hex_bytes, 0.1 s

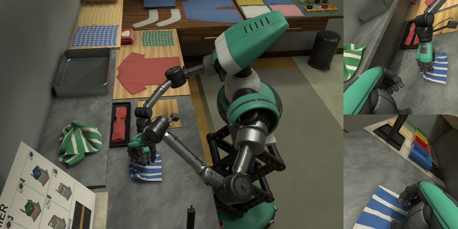R -117 1131 965, 1 100 -2, -2 -2 -100, 36, tips 15 22 124, 21 72 125, 4 72 125, -13 73 122, -27 75 109. L -97 901 783, 9 99 -8, 74 -12 -66, 45, tips 15 -17 124, 21 -77 125, 4 -77 125, -13 -77 122, -28 -79 110. Base. Camera 1210, 0 66 75, 100 0 0

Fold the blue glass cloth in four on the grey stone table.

7FF8B78447F77FB7CBA03800800800800800800800800800800800800800800800800800800800800800878800800800800800800800800800800800800800800800800800800
